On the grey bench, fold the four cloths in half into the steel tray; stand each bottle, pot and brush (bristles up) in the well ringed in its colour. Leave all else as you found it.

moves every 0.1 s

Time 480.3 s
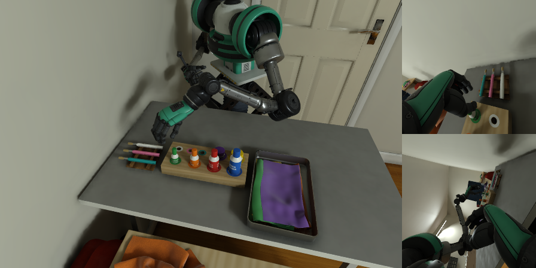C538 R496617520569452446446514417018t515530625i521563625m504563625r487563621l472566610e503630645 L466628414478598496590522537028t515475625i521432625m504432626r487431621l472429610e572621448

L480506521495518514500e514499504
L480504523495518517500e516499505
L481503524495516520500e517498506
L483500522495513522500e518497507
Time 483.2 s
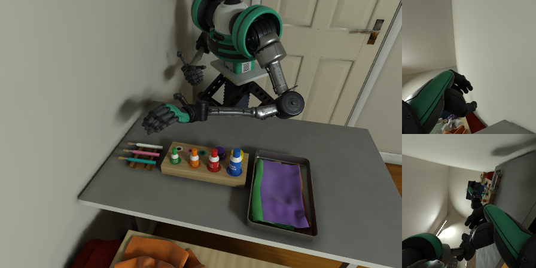C538 R496617520569452446446514417018t515530625i521563625m504563625r487563621l472566610e503630645 L455618410426536444510590543028t515475625i521432625m504432626r487431621l472429610e579624454

L492514502518476498500e461513498
L491520510519478493500e460510498
L492524519520482488500e460507497
L492524526519486484500e461504497
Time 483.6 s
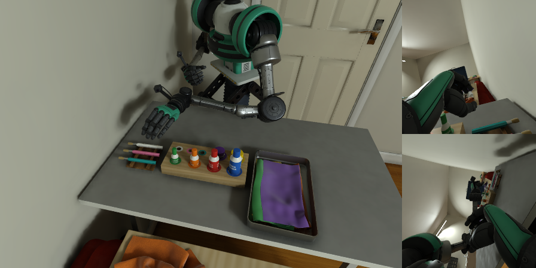C538 R496617520569452446446514417018t515530625i521563625m504563625r487563621l472566610e503630645 L452628415452561437501572569028t515475625i521432625m504432626r487431621l472429610e563628454

L494523531518490481500e464502497
L496519533515493480500e467499497
L498514532513496481500e472497497
L500510527510498484500e477496498
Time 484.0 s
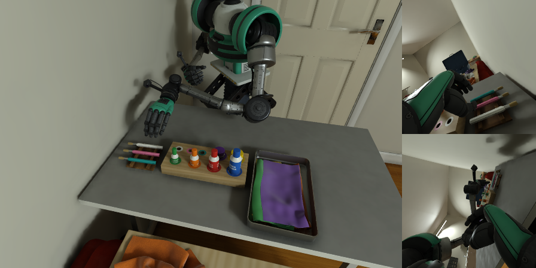C538 R496617520569452446446514417018t515530625i521563625m504563625r487563621l472566610e503630645 L452636427474580447510557581028t515475625i521432625m504432626r487431621l472429610e549628453

L501506519507499488500e484497499
L501503511504500493500e491499499
L500501505502500497500e496499500
hold
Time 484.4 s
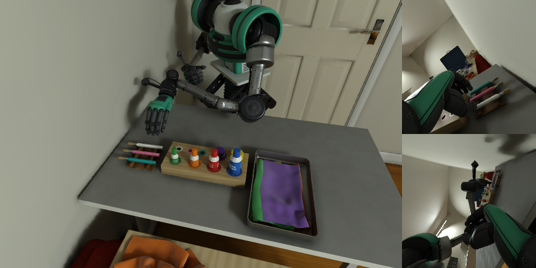C538 R496617520569452446446514417018t515530625i521563625m504563625r487563621l472566610e503630645 L453638433484586452516550585028t515475625i521432625m504432626r487431621l472429610e545628452

hold
hold
L497503501t500497500i500502500m500503500r500502500l500503500
L494506502t500496499i500501500m500501499r500504500e496507508
L490510503t501491498i500504499m500502499r500503500e493512515
